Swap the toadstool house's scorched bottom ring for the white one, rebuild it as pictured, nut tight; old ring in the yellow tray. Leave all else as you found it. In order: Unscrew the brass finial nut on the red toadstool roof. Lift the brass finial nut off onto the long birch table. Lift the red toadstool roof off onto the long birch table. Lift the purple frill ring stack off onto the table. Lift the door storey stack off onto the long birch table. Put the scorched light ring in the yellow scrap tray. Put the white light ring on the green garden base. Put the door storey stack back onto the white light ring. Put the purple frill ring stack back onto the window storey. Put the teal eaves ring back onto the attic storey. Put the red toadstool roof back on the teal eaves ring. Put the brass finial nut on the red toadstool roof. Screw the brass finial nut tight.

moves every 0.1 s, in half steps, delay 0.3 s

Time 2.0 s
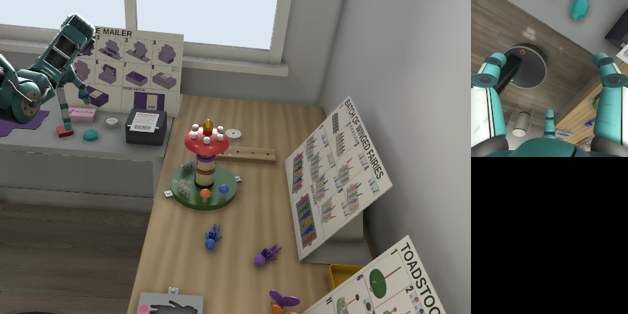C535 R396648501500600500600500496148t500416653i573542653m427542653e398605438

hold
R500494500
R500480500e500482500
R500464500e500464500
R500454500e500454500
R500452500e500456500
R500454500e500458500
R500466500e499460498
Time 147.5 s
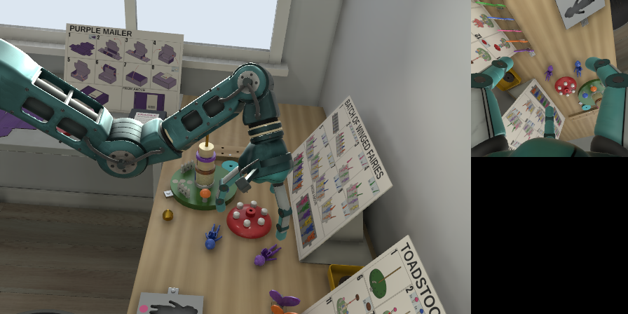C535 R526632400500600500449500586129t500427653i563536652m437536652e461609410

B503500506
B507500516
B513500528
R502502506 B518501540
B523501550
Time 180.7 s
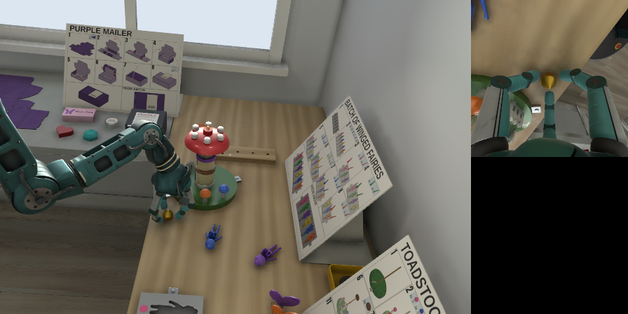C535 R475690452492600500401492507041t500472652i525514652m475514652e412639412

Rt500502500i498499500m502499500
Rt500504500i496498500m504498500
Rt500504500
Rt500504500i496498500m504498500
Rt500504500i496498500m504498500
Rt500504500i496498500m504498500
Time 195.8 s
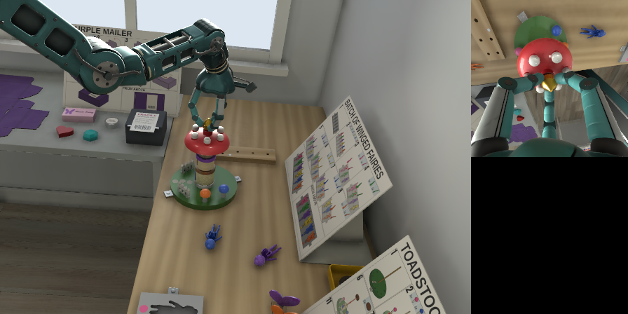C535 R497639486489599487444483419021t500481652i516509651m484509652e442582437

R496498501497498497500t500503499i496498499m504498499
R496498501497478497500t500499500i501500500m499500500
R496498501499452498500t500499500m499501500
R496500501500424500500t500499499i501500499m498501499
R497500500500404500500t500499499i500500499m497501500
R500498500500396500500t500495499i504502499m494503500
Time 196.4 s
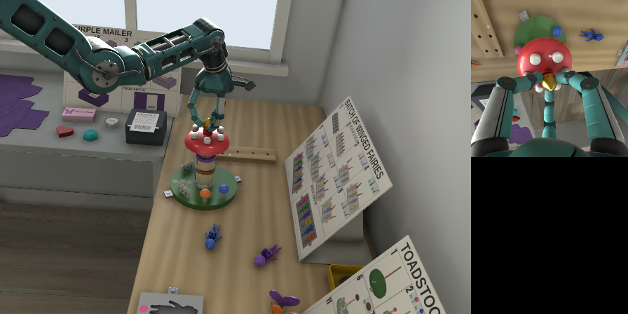C535 R496638486493598484458483411026t500478653i519511653m483510652e442582437

R501498502500394500500t500494500i504502499
R500500500500394500500t500496501i504502500
R502500499500394500500m498501501
R500500497500394500500i500500501
R499498498500392500500
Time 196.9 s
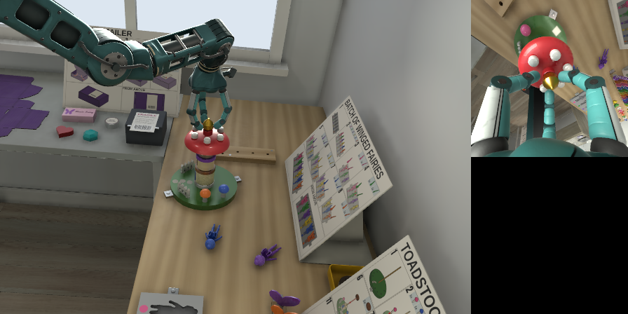C535 R496638486507598484539482410037t500472652i523513652m478513652e446578438

R499498498500392500500
R502498499500394500500
R502500499500394500500
R500500500498394501500
R499500498498394501500
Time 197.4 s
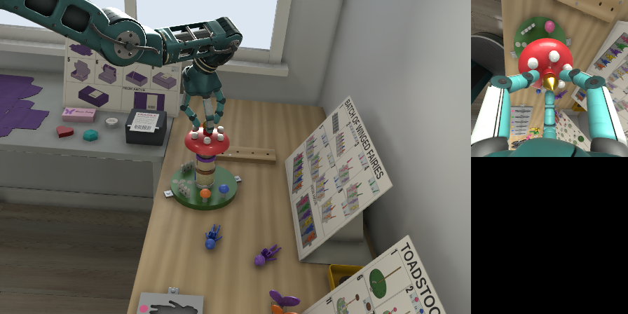C535 R496638486518598499598482493039t500472653i524514653m476514653e453568444

R500498500500394500500
R502498499500392500500
R502498499499392498500
R500500500499394498500
R500502500499394498500
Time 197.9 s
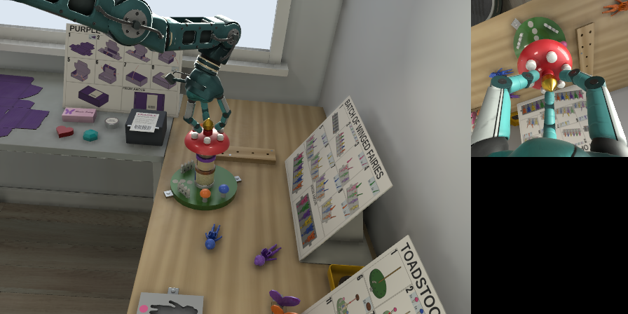C535 R496638486511598513567482572039t500472653i524514653m476514653e454562449

R501500502500394500500
R500500500500394500500
R501500502499392498500
R500502500499394498500
R501500502500394500500
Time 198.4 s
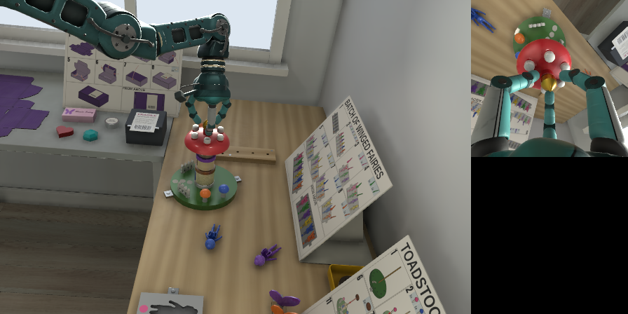C535 R497638486493598517466482592039t500472653i524514653m476514653e447571447

R501500502500398500500
R500500500500416497500
R500502500500438497500
R500502500500466500500
R500500500
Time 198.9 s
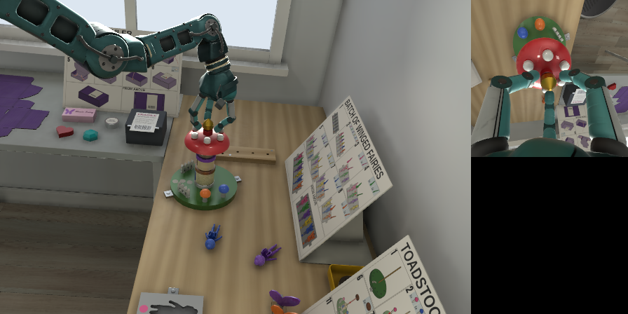C535 R497638486483599504406483529039t500472653i524514653m476514653e442579443

hold
hold
Rt500503500i497498500m503498500
Rt500506500i495497500m505497500
Rm505497500
Rt500506500i495497500m505497500
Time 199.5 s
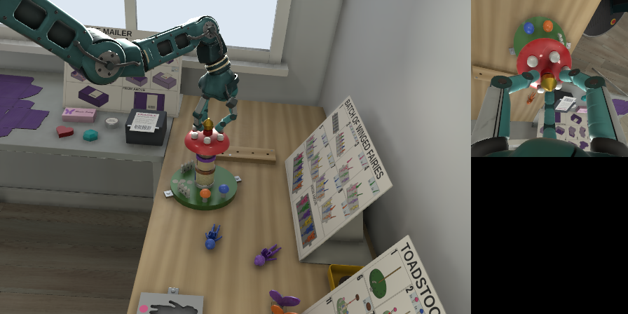C535 R497638486483599502403483514039t500472653i524514653m476514653e442580442

Rt500506500i495497500m505497500
Rt500500499i495497500m505497500
Rt500503499i498499499m503498499
Rt500513494i486492492m515492491
Rt500523489i475486483m526485482
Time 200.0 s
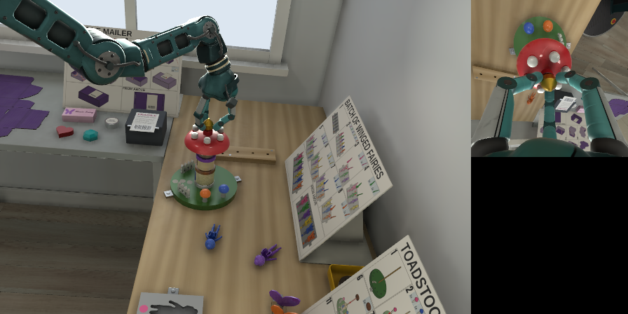C535 R497638486483599502403483514025t500478653i517510653m482510654e442580442

Rt500528484i468482476m532481475
R500498500500504500500
R499498498500522500500
R499498498500546500500t500526486m531482477
R497498500501574502500i470482477
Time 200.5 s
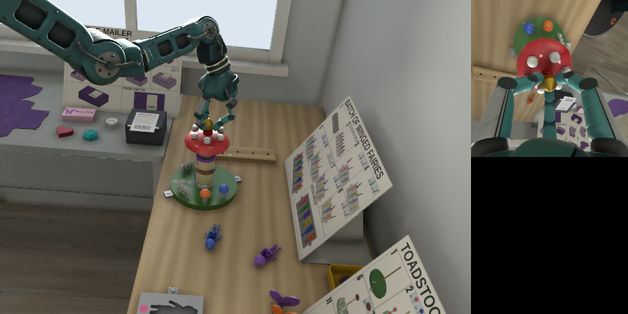C535 R497639486483599502403483515021t500480652i516509652m484509652e442580442

R496498498501594502500
R496498498500604500500
R496498498498606501500
R496498498500606503500
R496498498501606502500
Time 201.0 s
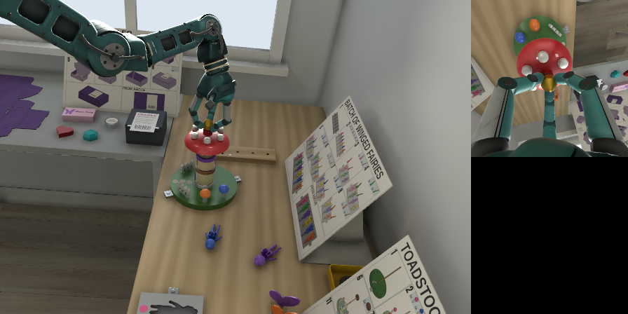C535 R497639486489598513436483575021t500480652i516509652m484509652e444575445

R496498498501608502500
R494498499501608502500
R494498499501606502500
R494498499501606502500
R496498501501606502500
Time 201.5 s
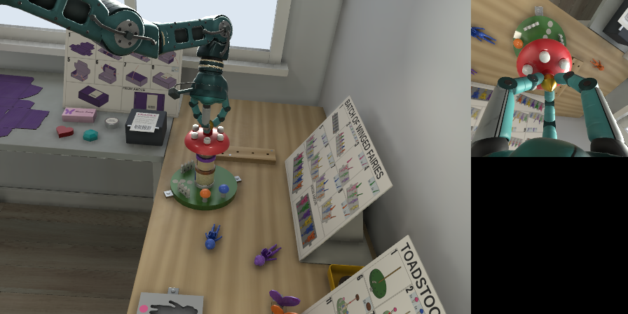C535 R497639486505598517528482594021t500480652i516509652m484509652e451565449

R496498501501606502500
R496498501501606502500m532481476
R496498501503608500500
R496498501503608500500
R497498503502606499500
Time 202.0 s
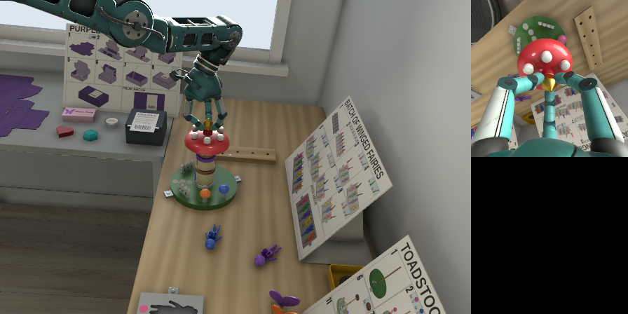C535 R497639486517599505594483529021t500481652i516509652m484509652e454563447

R497498503502606499500
R497498503502608499500
R498498501502608499500
R498498501503608497500
R498498501502608496500
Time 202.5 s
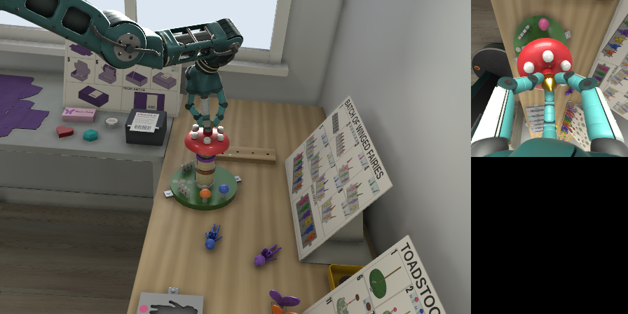C535 R497639486513598488576482437021t500481652i516509652m484509652e451572441

R498498501500608497500
R498498501500606497500
R498498501500602497500
R498498501500586497500
R498498501500562497500
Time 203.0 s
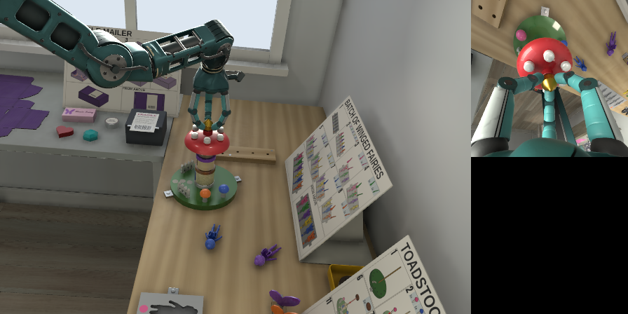C535 R497639486499598482498482402021t500480652i516509652m484509652e446579438

R498498501500534497500
hold
hold
hold
R498500501500500500500
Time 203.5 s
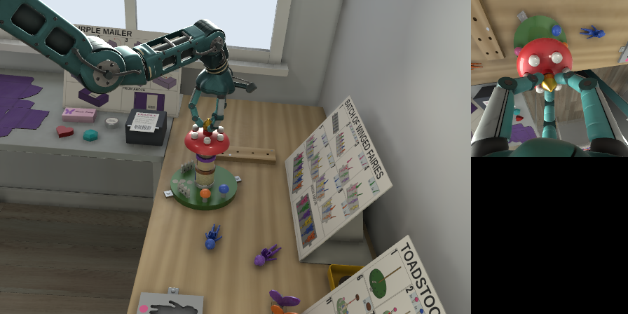C535 R497639486490598486444483419021t500480652i516509652m484509652e442582437

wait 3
R498498501499500498500t500516493i480488488m520488488
R497498503497496497500t500503499i496498499m504498499
R497496503500478497500t500499500i501500500m499500500
R496496501500454497500t500499500i501500500m499501500
R497498500499426498500t500499499i500500499m498501499
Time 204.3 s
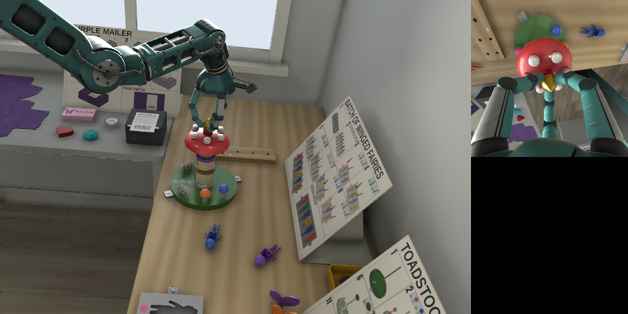C535 R497639486489598486444482419021t500480652i516509652m484509652e442582437

R498498501499404498500t500499499i500500499m498501500
R500498500500394500500t500494499i505503499m493504500
R500498500501394502500t500494500i505503499
R500500500500394500500t500497501i505503499
R500500500500394500500i502501500
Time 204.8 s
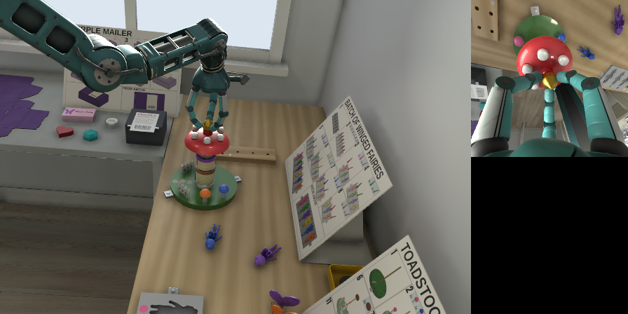C535 R496638486501598482501482402029t500476652i521512653m482511652e445580438

R499500498500394500500
R500498497500394500500
R500500497500394500500
R500498500498394501500i499500500
R500498500498392501500
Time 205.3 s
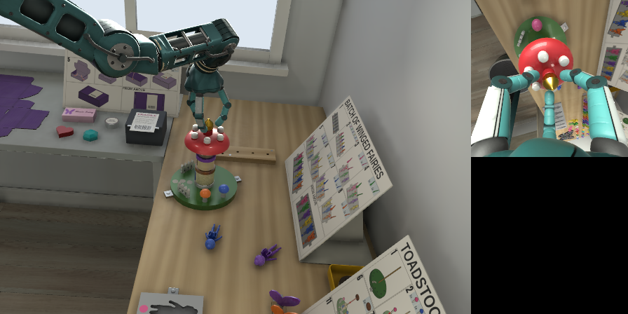C535 R496638486515598491583482447040t500472653i525515652m476514652e451572442

R500498500500392500500
R499500498500394500500
R502500499500394500500
R502500499500394500500
R500498500499394498500
